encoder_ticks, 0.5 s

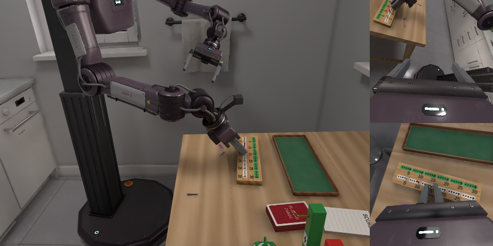R joints 9 7 18 76 -44 -49 1, 587 -281 34, 54 24 -81, 41 -91 0, 11. L joints 51 47 -69 98 -62 20 -124, 402 41 173, -24 -75 -62, -91 -5 40, 110. Torso joints 833. Camera 619 -1030 489, -23 87 -44, 97 23 -6
2153,2127,2258,2916,1542,1491,2058,11,2626,2587,1265,3164,1343,2279,642,110,833

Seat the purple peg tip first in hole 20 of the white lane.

2154,2126,2260,2920,1538,1486,2062,14,2626,2587,1265,3163,1343,2279,642,110,833
